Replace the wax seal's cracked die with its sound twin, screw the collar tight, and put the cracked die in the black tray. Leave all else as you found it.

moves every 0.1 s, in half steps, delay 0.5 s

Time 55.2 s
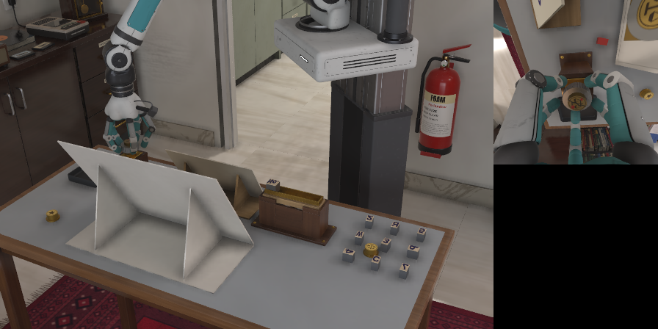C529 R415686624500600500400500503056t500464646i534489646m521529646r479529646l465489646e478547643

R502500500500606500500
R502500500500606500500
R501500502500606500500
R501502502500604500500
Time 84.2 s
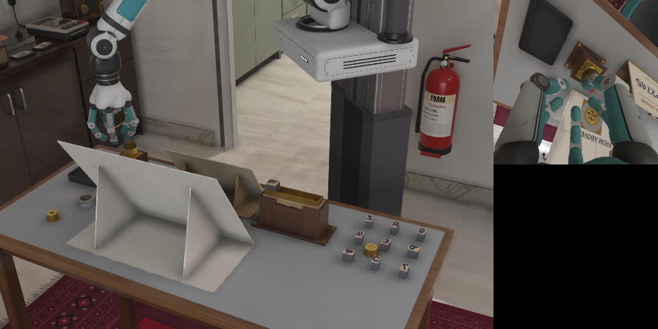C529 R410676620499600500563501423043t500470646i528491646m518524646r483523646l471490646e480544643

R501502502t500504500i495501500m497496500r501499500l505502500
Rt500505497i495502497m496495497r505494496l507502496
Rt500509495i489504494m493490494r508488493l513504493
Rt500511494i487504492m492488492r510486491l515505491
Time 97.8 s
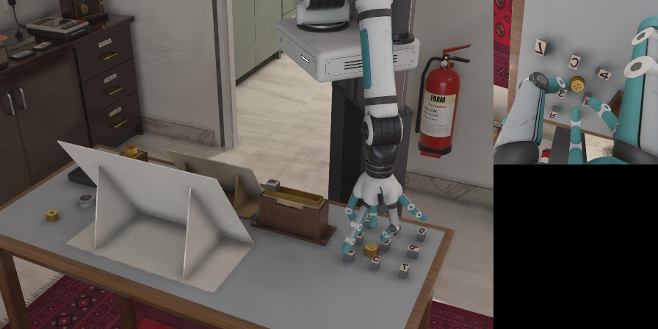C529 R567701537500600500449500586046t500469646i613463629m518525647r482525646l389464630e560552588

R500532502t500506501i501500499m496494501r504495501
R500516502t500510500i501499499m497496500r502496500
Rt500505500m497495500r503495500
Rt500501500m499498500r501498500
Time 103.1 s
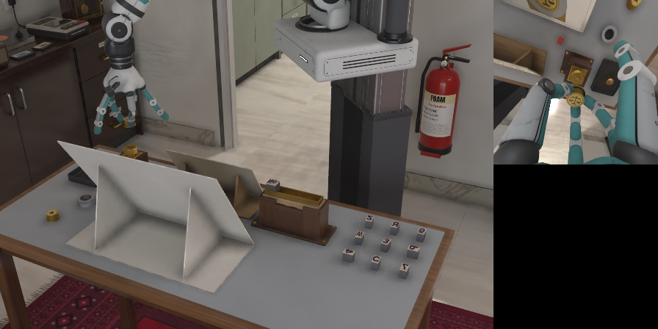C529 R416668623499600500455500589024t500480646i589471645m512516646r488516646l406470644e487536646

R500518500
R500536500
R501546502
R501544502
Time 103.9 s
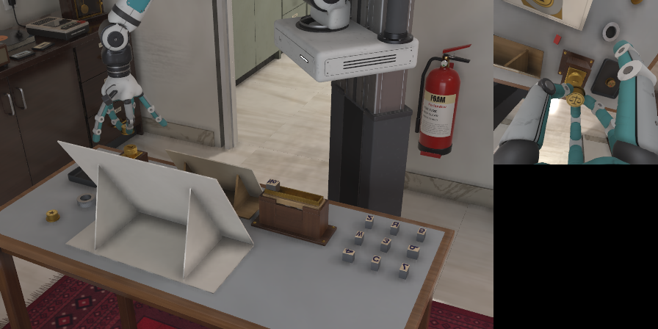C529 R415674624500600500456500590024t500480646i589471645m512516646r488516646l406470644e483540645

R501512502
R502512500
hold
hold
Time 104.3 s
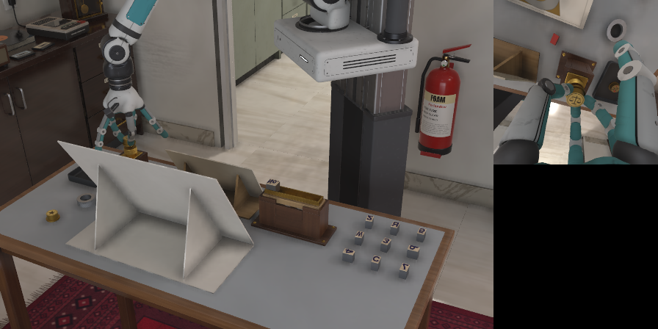C529 R415682624500600500456500590024t500480646i589471645m512516646r488516646l406470644e480544644

hold
R501502502t500506497m497496497r504495497l497499498
R501500502t500499500m500499500r500499500l499500500
Rm500501500r500501500
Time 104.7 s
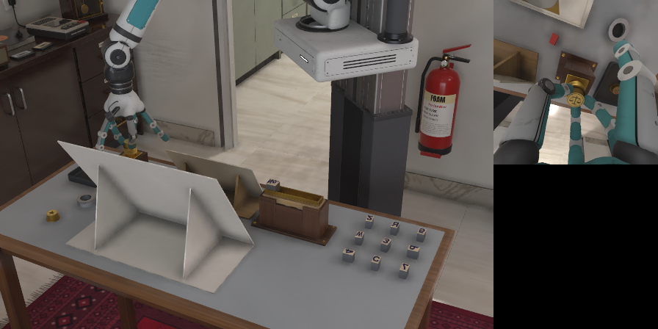C529 R415684624500600500456500590023t500480646i589471645m512515646r488516646l406470644e479546644

R501500502m500501500r500501500
R501496502t500500499m500501500r500501500
R501490502t500499500i502499499m501501500r499501500
R501470502t500495500i507498497m504505500r497504500l495498497
R501454502t500490501i514495492m505507500r495507500l490496493
R501466502t500489500i515495490m506509500r494509500l488496491
R501490502t500489500i512496491m507510500r493510500l493498495
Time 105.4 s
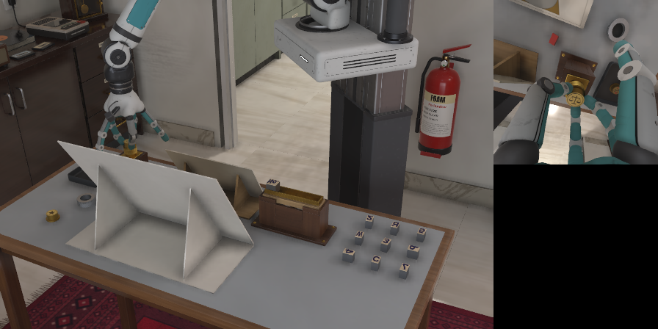C529 R415684624500600500456500590027t500478646i589471645m513517647r487517647l405470644e479546644

Rt500489500i510497492m507510500r493510500l496499496
Rt500489500m507510500r493510500l496499497
Rt500489500i505498496m507510500r493509500l494498495
Rt500493500l494498494
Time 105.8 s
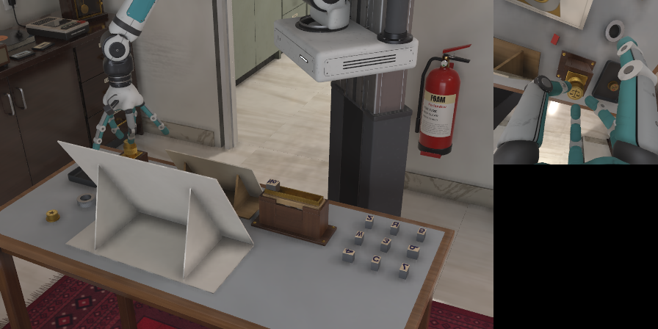C529 R415678624500600500456500590036t500473646i596469642m516521647r485521647l401468641e481542644

R504500501t500497500
Rm501501500
Rl498499498
Rl498499498
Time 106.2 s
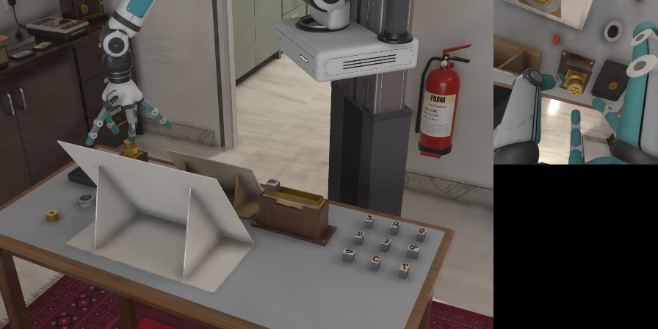C529 R415677624500600500456500590065t500459646i610464631m524532647r476533647l394466635e482541645

hold
Rl496499496
Rt500498501i499501501m501502501r499502501l497499498
Rt500488504i492503507m507510503r493510503l504501503
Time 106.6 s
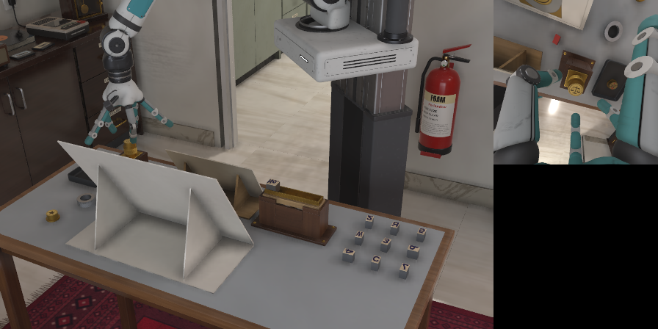C529 R415677624500600500456500590080t500452646i613463629m528539647r472539647l391465633e482541644

Rt500474503i483506512m516522502r484522502l514504509
Rt500468500i477507514m519526500r481526500l521507513
Rt500474497i481506511m517524497r483524497l519506510
Rt500485497
Rt500490498
hold
Rt500498499
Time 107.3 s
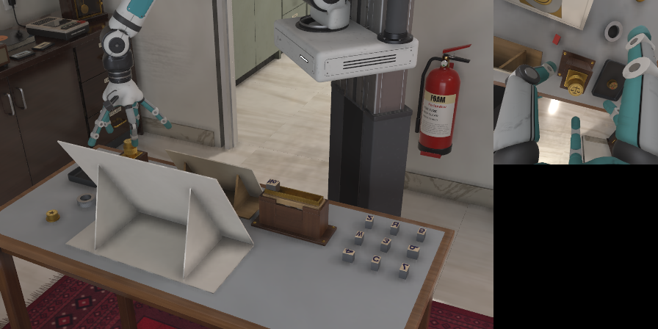C529 R415677624500600500456500590118t500433650i601467638m539554650r461554650l399467639e482541644

R498492500500488500500t500510500i496501500m498497500r502498500l504502501
R493478496500470500500t500513500i493502500m496494500r504495500l508503501
R486472490500456500500t500511500i491503500m495492500r505492500l510503501
R479478485500448500500t500508500i490503500m494492500r506492500l510503500
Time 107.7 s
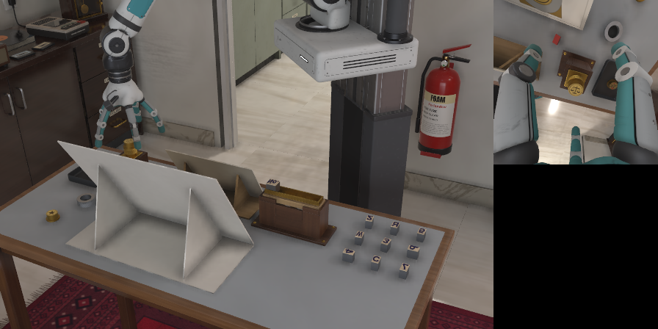C529 R415677624500600500456500590158t500410647i587472647m552572647r448572647l414472646e482541644

R474486481500444500500t500506499i490503499m494492499r506492499l510503499
R474492481500444500500t500505499i490503499m494492499r506492499l509503499
R473496483500444500500t500504500i490503500m494492500r506491500l509503500
R475500484500444500500t500505500i490503500m494492500r506491500l509503500
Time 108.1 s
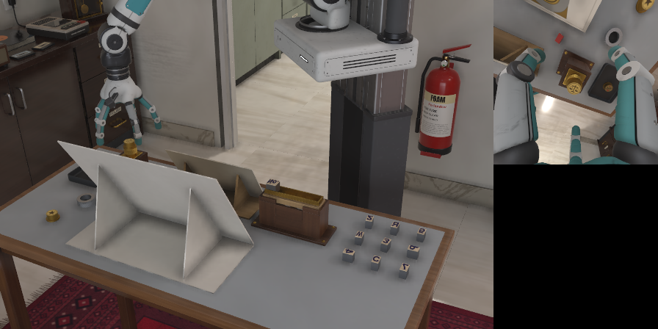C529 R414674623500600500443500582149t500420647i580474647m549568647r451569647l420474647e483540645

R475504484500444500500t500507500i490504500m494491500r506491500l510503500
R478506482500444500500t500508500i489504500m493491500r507491500l511504500
R477508484500444500500t500508500i489504500m493491500r507491500l511504500
R479508485498444500500t500508500i489503500m493491500r507491500l511504500
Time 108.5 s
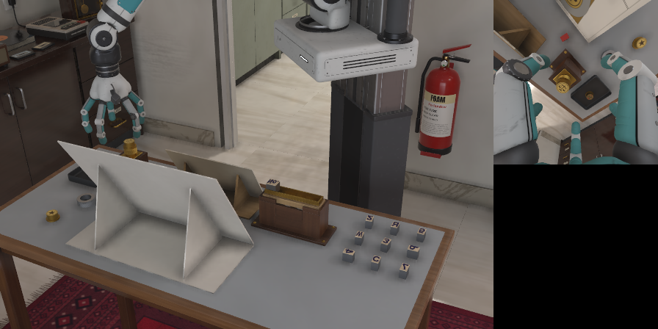C529 R408671618500600500415500553127t500428646i567478646m542557646r458558646l433478647e482542643

R479510485498444501500t500508500i489503500m493490500r507491500l511503500
R481512487500444502500t500508500i490503500m494491500r506491500l510503500
R482514487500444500500t500509500i495502500m497496500r503496500l505501500
R482514487500444500500t500510500i496502500m498497500r502496500l504501500
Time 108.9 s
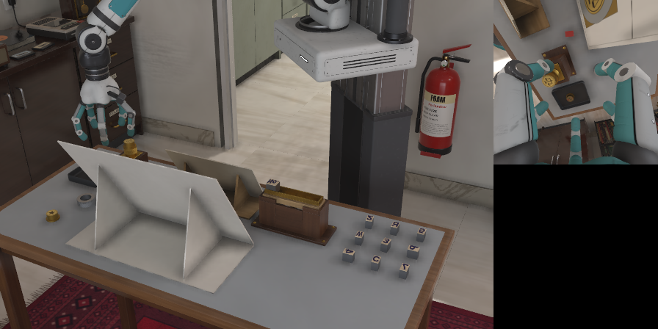C529 R403671614500600501401500513104t500436646i555482647m534547647r466547647l445482647e479547641

R482516489500444500500i499500500m500499500r500499500l501500500
R482516489500444500500t500503499i492503498m495492498r505493498l509503498
R484518490500444502500t500501500i499500500m499499500r501499500l501501500
R486520490500444502500t500503500
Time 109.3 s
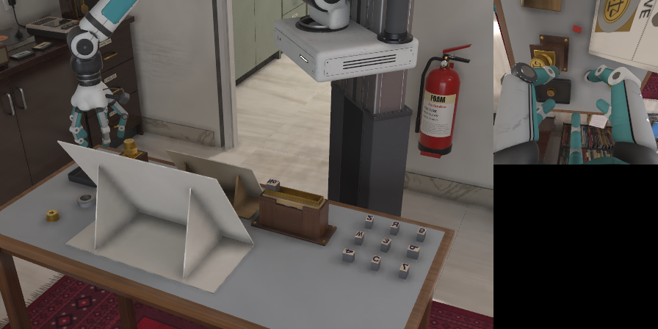C529 R398673611500600500404500471079t500446646i543486647m526536647r474536647l457486647e476552639

R486520490498444500500t500505500i495502499m497496499r503496499l505502499
R486522490498444500500t500500501i501500500m501501500r499501500l498499500
R488524491500444500500t500501500i501500500m500501500r500501500l499500500
R488524491500444502500i504499501m502503501r498503501l496499501
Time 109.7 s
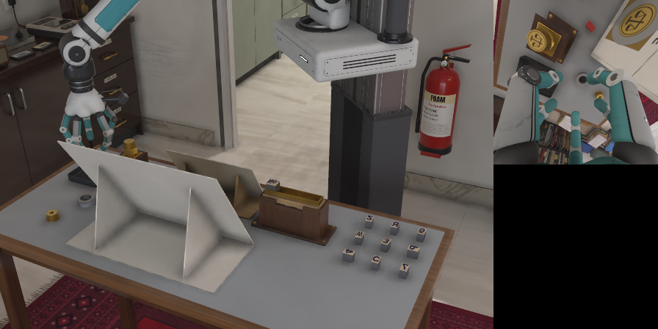C529 R394677608501600501424501435067t500455646i538488646m524532646r476532646l462488646e474558637

R489526493500444502500t500501500
R489526493500444502500l499499500
R491528494500442500500
R493530494500442500500
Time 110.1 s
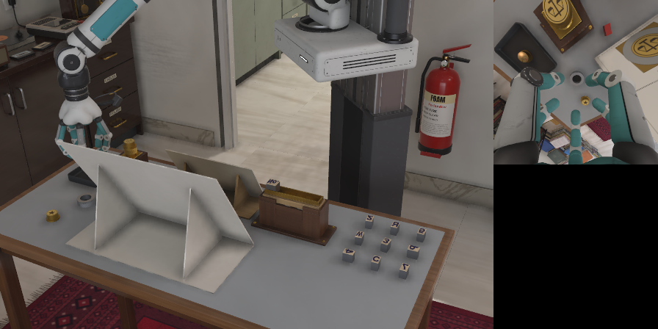C529 R390681606501600500458500409064t500457647i537488646m523531646r477531646l463488646e471564636

R493532496500444500500
R495534497500444500500
R496536499500444500500
R496538499498444501500
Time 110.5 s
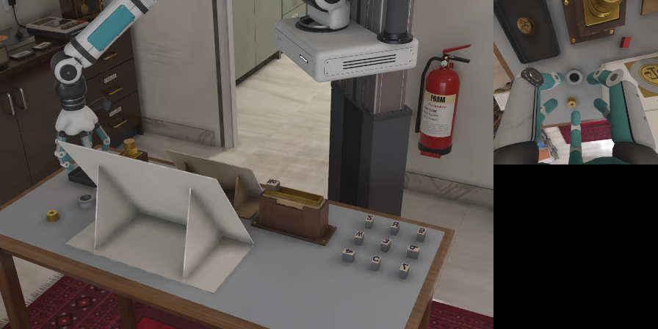C529 R388687603500600500499500400067t500458647i540487647m524533647r476534647l460487647e470571635

R496540499498448501500
R500538502500456500500
R500526502500470500500
R502512500500486502500
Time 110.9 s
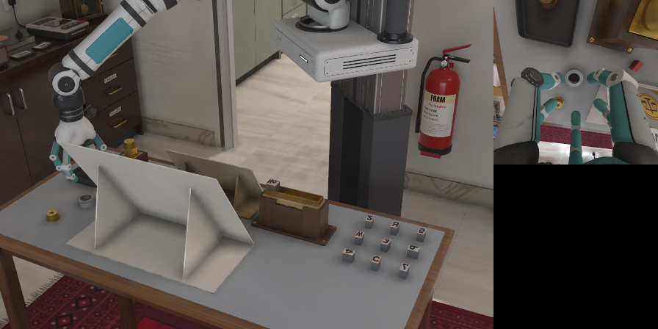C529 R386694602501600501541500409067t500458647i540487647m524533647r476534647l460487646e468579634

R501502502
hold
hold
hold
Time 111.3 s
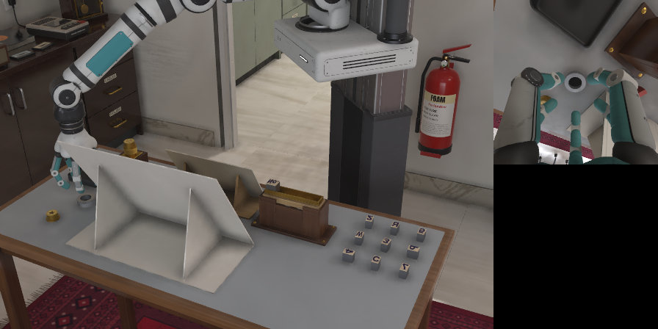C529 R386702602501600500570500429067t500458647i540487647m524533647r476534647l460487646e467587633

R500518502t500504500i497501500m498497500r502497500l503501500
R501536504t500503499i496501499m497496499r503496499l504501499
R501548504t500509497i488504496m492489496r508489496l512504496
R500546502t500502500i498500500m499498500r501499500l501501500
R501540502t500504501i498500501m499498501r501499501l502501501
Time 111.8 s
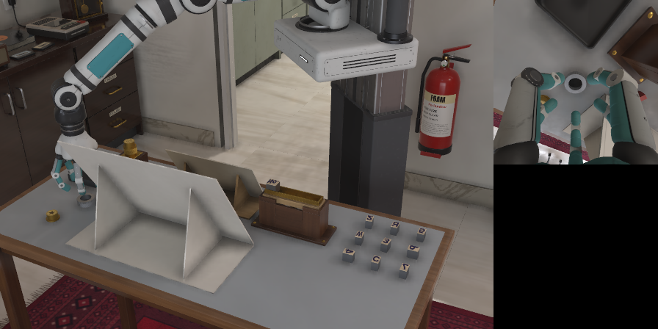C529 R385702602500600500572500431067t500458647i540487647m524533647r476534647l460487646e467587633

R501528502t500505502i497501502m500499502r501498502l502501502
R501516502t500509501i492503501m498497501r502497501l508502501
Rt500505500i496501500m497496500r503496500l504501500
Rt500501500i495501500m497496500r503496500l505501500
